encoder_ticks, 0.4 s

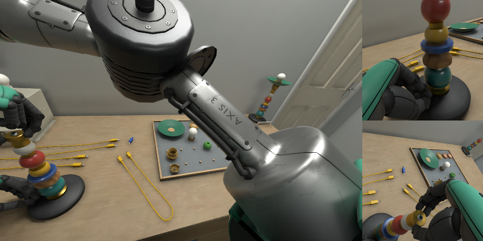R joints 132 -10 -106 60 100 -116 137, 525 46 256, 0 -1 -100, 23 -97 1, 21, tips 14 29 124, 23 66 125, 6 64 125, -10 43 56, -22 41 51. L joints 39 41 -29 95 96 -58 -19, 529 94 40, -20 -58 -79, -73 62 -28, 0, tips 14 -42 123, 21 -52 126, 4 -52 125, -12 -49 120, -28 -53 109. Torso joints 163. Base. Head -41 24. Camera 171 -60 473, 58 -60 -55, -64 -76 15
3544,1932,840,2728,3188,725,3602,21,14,29,124,23,66,125,6,64,125,-10,43,56,-22,41,51,2489,2513,1719,3134,3144,1392,1833,0,14,-42,123,21,-52,126,4,-52,125,-12,-49,120,-28,-53,109,163,0,0,2048,1583,2321

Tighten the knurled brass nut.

3539,1960,863,2778,3142,745,3556,18,14,28,124,23,66,125,6,65,125,-10,43,56,-21,41,52,2488,2509,1714,3125,3143,1388,1831,0,15,-45,123,21,-49,125,4,-52,125,-12,-52,122,-28,-53,109,163,0,0,2048,1583,2320
